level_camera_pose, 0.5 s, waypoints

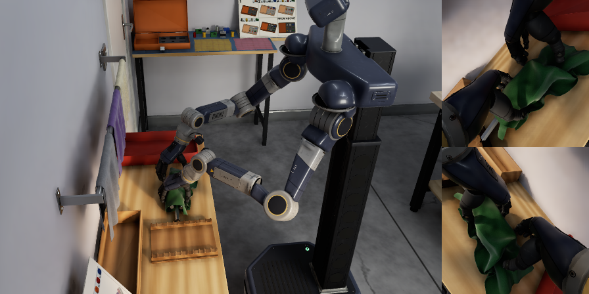R -162 1019 1373, 11 99 -2, -86 9 -50, 75, tips 15 2 125, 21 92 126, 4 92 126, -13 92 122, -27 90 109. L -145 1040 1269, 2 100 7, 95 0 -30, 62, tips 15 -10 125, 21 -86 126, 4 -89 125, -12 -86 121, -28 -87 110. Base. Camera 1057, 1 54 84, 100 -1 0
R460755593511599498414509450075t500500500i500500500m500500500r500500500l500500500 L464760567502600507595500470062t500500500i500500500m500500500r500500500l500500500 B500500500

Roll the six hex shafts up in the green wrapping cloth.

R460749595509599493411505455076t500499500l500504498 L464752565502599510597500477076t500508499i501492499m500497500r500493500l500495499
